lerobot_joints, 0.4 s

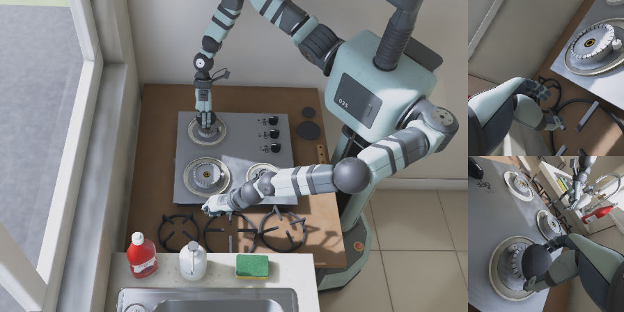R joints 154 63 -35 107 -11 -24 -110, 345 -421 119, 0 -1 -100, 64 77 0, 67, tips 13 -3 105, 20 77 105, 5 77 105, -8 36 47. L joints 94 -5 49 67 20 -2 -58, 553 -104 106, -2 0 -100, -64 77 1, 43, tips 13 -11 104, 20 -67 105, 5 -67 105, -8 -34 56. Torso joints 825. Base. Camera 1057 411 1429, -42 -40 -81, -75 66 6
{"right_j1.pos": 153.7, "right_j2.pos": 63.4, "right_j3.pos": -35.0, "right_j4.pos": 107.2, "right_j5.pos": -10.8, "right_j6.pos": -23.8, "right_j7.pos": -110.3, "right_grip.pos": 84, "right_thumb_x.pos": 12.5, "right_thumb_y.pos": -3.1, "right_thumb_z.pos": 104.7, "right_index_x.pos": 19.8, "right_index_y.pos": 77.1, "right_index_z.pos": 105.1, "right_middle_x.pos": 5.0, "right_middle_y.pos": 76.9, "right_middle_z.pos": 105.3, "right_ring_x.pos": -8.2, "right_ring_y.pos": 35.6, "right_ring_z.pos": 47.2, "left_j1.pos": 94.2, "left_j2.pos": -4.5, "left_j3.pos": 49.3, "left_j4.pos": 66.8, "left_j5.pos": 20.1, "left_j6.pos": -1.6, "left_j7.pos": -57.6, "left_grip.pos": 53, "left_thumb_x.pos": 12.5, "left_thumb_y.pos": -11.3, "left_thumb_z.pos": 104.2, "left_index_x.pos": 19.7, "left_index_y.pos": -66.9, "left_index_z.pos": 105.3, "left_middle_x.pos": 5.2, "left_middle_y.pos": -67.1, "left_middle_z.pos": 105.1, "left_ring_x.pos": -8.3, "left_ring_y.pos": -33.9, "left_ring_z.pos": 55.6, "t1.pos": 825.0, "forward.pos": 0.0, "left.pos": 0.0, "turn_left.pos": 0.0}

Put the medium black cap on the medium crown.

{"right_j1.pos": 150.4, "right_j2.pos": 63.0, "right_j3.pos": -34.2, "right_j4.pos": 107.4, "right_j5.pos": -13.2, "right_j6.pos": -22.7, "right_j7.pos": -109.9, "right_grip.pos": 66, "right_thumb_x.pos": 13.5, "right_thumb_y.pos": 15.1, "right_thumb_z.pos": 106.3, "right_index_x.pos": 18.9, "right_index_y.pos": 67.2, "right_index_z.pos": 105.3, "right_middle_x.pos": 5.1, "right_middle_y.pos": 68.2, "right_middle_z.pos": 104.0, "right_ring_x.pos": -8.2, "right_ring_y.pos": 35.7, "right_ring_z.pos": 47.1, "left_j1.pos": 94.3, "left_j2.pos": -4.5, "left_j3.pos": 49.4, "left_j4.pos": 67.1, "left_j5.pos": 20.1, "left_j6.pos": -1.5, "left_j7.pos": -57.6, "left_grip.pos": 54, "left_thumb_x.pos": 12.5, "left_thumb_y.pos": -11.5, "left_thumb_z.pos": 104.2, "left_index_x.pos": 19.6, "left_index_y.pos": -67.9, "left_index_z.pos": 105.3, "left_middle_x.pos": 5.1, "left_middle_y.pos": -67.5, "left_middle_z.pos": 105.1, "left_ring_x.pos": -8.8, "left_ring_y.pos": -33.4, "left_ring_z.pos": 55.7, "t1.pos": 824.6, "forward.pos": 0.0, "left.pos": 0.0, "turn_left.pos": 0.0}
